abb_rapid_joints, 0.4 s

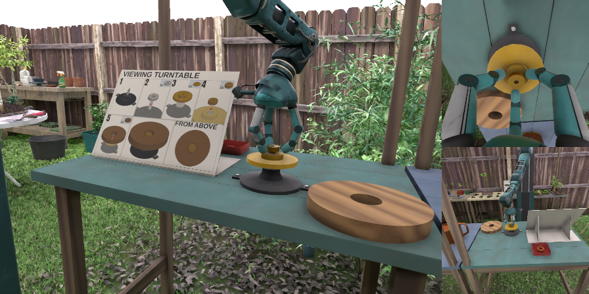R joints 24 42 29 5 -108 6, 478 -166 95, 4 -1 -100, 86 -50 5, 43, tips 0 -30 152, 26 15 152, -26 15 152. Torso joints 843. Base. Camera -187 -343 239, 88 41 -22, 43 -90 3
MoveAbsJ [23.8,41.8,29.4,4.5,-108.4,6.1], vmax, fine, tool0;
g_MoveTo 43.3;
Set_thumb [0.0,-30.0,152.1];
Set_index [26.3,15.2,152.3];
Set_middle [-25.6,14.8,152.2];
Set_torso [843.0];
Set_base [0.0,0.0,0.0];

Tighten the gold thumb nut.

MoveAbsJ [17.2,35.2,42.7,-24.9,-105.7,-43.3], vmax, fine, tool0;
g_MoveTo 43.6;
Set_thumb [0.0,-30.1,152.2];
Set_index [26.6,15.6,151.7];
Set_middle [-25.6,15.3,152.3];
